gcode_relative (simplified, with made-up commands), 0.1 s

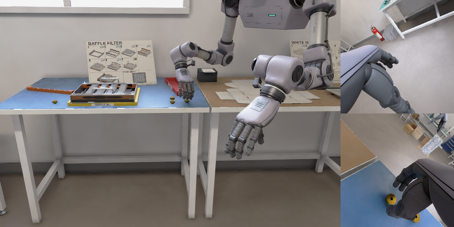R 309 -228 819, 0 0 -100, 27 96 0, 41, tips 15 19 125, 23 75 126, 5 75 125, -13 74 122, -34 75 110. L 594 425 885, 0 0 -100, -100 0 0, 96, tips 15 12 123, 26 -105 124, 5 -106 125, -16 -106 122, -40 -102 103. Base. Camera 1140 883 1225, -51 -79 -34, -84 54 1

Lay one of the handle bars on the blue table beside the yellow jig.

T1 G91 G1 X11.7 Y1.9 Z16.6 A0.0 B0.0 C0.0 S41.3
